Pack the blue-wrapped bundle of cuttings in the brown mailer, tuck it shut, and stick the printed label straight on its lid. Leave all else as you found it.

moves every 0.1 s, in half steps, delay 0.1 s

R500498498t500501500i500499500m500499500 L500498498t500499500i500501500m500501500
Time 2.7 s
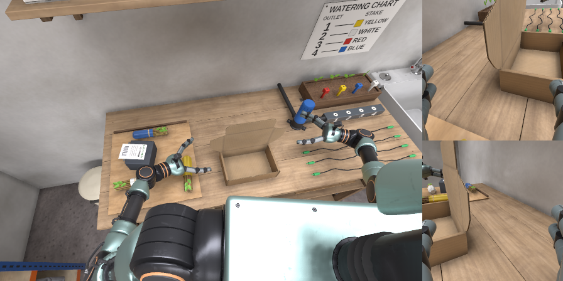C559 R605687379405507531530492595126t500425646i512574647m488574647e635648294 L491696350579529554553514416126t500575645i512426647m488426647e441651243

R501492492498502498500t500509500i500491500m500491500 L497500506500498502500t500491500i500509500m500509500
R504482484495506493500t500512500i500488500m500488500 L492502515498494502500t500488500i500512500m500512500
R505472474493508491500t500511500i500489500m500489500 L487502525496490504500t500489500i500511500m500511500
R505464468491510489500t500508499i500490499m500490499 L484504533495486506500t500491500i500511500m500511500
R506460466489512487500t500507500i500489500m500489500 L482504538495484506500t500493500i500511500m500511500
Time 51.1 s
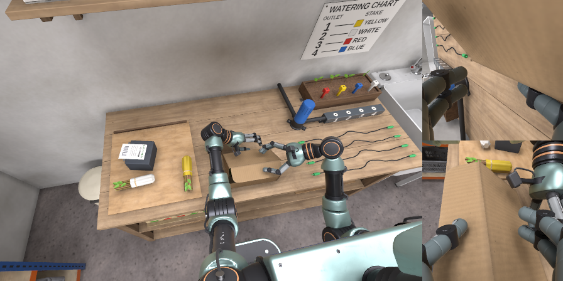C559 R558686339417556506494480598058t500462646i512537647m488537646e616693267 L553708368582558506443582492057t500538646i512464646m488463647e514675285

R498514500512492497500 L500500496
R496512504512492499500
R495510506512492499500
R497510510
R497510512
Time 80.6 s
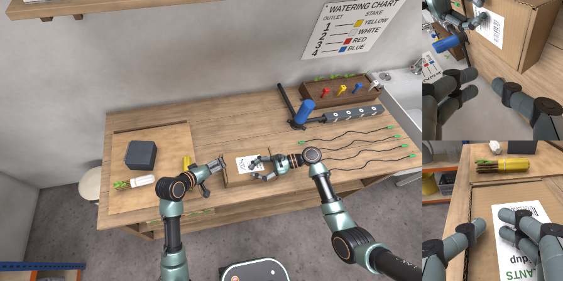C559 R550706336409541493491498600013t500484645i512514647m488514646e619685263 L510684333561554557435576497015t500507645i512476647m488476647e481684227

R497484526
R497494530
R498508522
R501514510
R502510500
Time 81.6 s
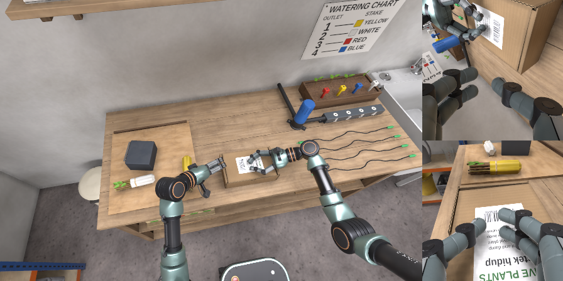C559 R549705344409541493491498600013t500484645i512514647m488515647e618681270 L510684333561554557435576497015t500507645i512476647m488476647e481684227

R498508520
R499512508
R502510502
R502504498
hold
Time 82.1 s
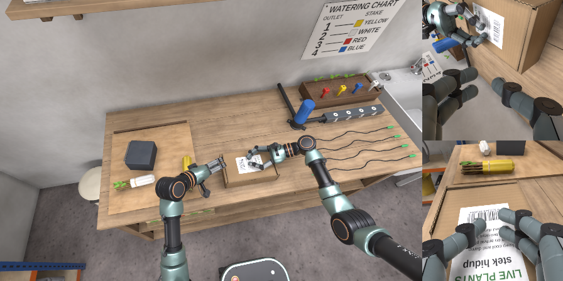C559 R548706349409541492491498600013t500484645i512514647m488514646e618677275 L510684333561554557435576497015t500507645i512476647m488476647e481684227

R502504498
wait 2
Rm500501501
hold
L502496498
Rm500502501
hold
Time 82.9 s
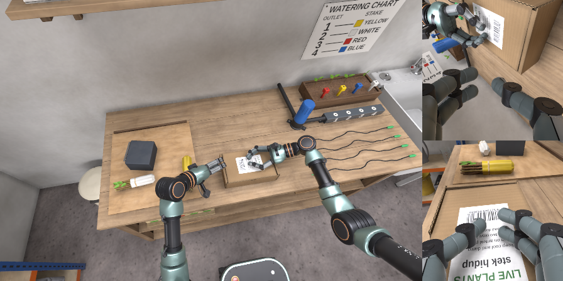C559 R548706349409541493491498600013t500484645i512514647m488513646e618677275 L510684332561554557435576497015t500507645i512476647m488476647e481684227

hold
R498494500
R492486501
R470484497
R453488491
R459500490m500499499
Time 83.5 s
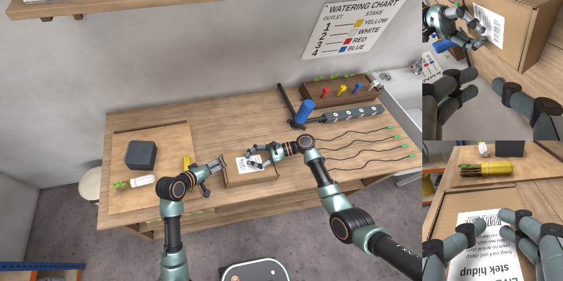C559 R545704349409541493491498600013t500484645i512514647m488515647e616676276 L510684333561555557435576497015t500507645i512476647m488476647e481684227

R477512493
R490514495
hold
R502496496
R505486492m500501501 L502498498
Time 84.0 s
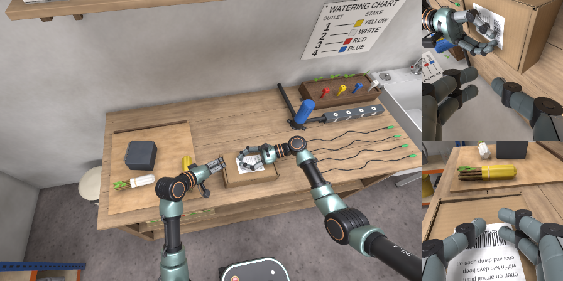C559 R538706348409541493491498600013t500484645i512514647m488514646e612675275 L510684332561554557435576497015t500507645i512476647m488476647e481684227

R506484479
R506490464
R505502468
R504510480
R503512492
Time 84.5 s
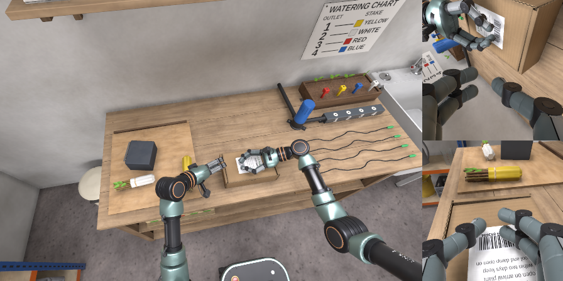C559 R539704343409541493491498600013t500484645i512514647m488515647e612679269 L510683332561554557435576497015t500507645i512476647m488476647e481684227

R500508498
R502496496
R503486490
R504484478
R506490466
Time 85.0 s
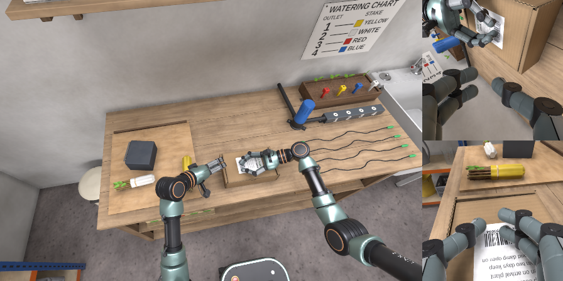C559 R540705341409541493491498600013t500484645i512514647m488515647e612680268 L510684333561554557435576497015t500507645i512476647m488476647e481684227

R505502470
R504512482
R503514492
R502510496
hold
